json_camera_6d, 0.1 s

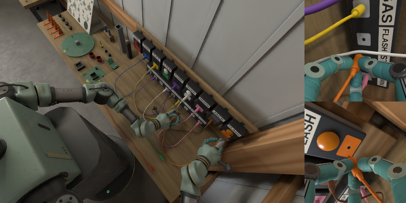R 317 192 707, 69 -36 63, -33 61 72, 8, tips 0 -12 144, 11 6 144, -10 5 144. L 148 83 884, 80 -26 54, 8 -85 -53, 8, tips 0 13 145, 10 -6 145, -10 -5 145. Base. Camera 894, 2 -41 -91
{"right": {"position": [0.317, 0.192, 0.707], "rotation": [0.643, 0.703, -0.303, -0.331, 0.612, 0.719], "gripper": 0.008, "thumb": [0.000, -0.012, 0.144], "index": [0.011, 0.006, 0.144], "middle": [-0.010, 0.005, 0.144]}, "left": {"position": [0.148, 0.083, 0.884], "rotation": [-0.592, -0.467, 0.657, 0.080, -0.845, -0.528], "gripper": 0.008, "thumb": [0.000, 0.013, 0.145], "index": [0.010, -0.006, 0.145], "middle": [-0.010, -0.005, 0.145]}, "base": [0.000, 0.000, 0.000]}

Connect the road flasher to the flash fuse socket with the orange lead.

{"right": {"position": [0.322, 0.192, 0.718], "rotation": [0.643, 0.703, -0.303, -0.331, 0.612, 0.718], "gripper": 0.023, "thumb": [0.000, 0.011, 0.128], "index": [-0.021, -0.011, 0.117], "middle": [0.022, -0.011, 0.116]}, "left": {"position": [0.166, 0.072, 0.900], "rotation": [-0.593, -0.462, 0.660, 0.079, -0.848, -0.524], "gripper": 0.022, "thumb": [0.000, -0.011, 0.130], "index": [-0.020, 0.012, 0.120], "middle": [0.019, 0.011, 0.120]}, "base": [0.000, 0.000, 0.000]}
